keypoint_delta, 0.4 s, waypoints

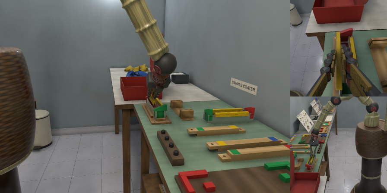R 35 269 983, -14 62 77, 99 0 17, 11. Base. Camera 374, 0 27 96, 100 -1 0

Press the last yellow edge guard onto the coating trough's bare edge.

R499511502509503500488503496 B500500500
